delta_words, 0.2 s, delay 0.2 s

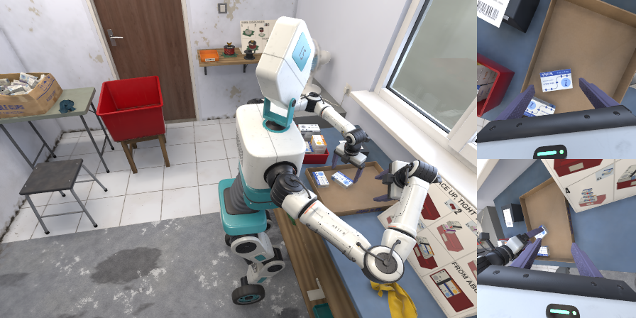R 563 730 622, 8 86 50, -21 50 -84, 78. L 547 878 849, 15 98 12, 61 0 -79, 116. Base. Camera 955, 1 68 73, 100 -1 0

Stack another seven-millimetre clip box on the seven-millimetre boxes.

R right 0 L right 7 down 42 away 5 tipaway 0 B500500500
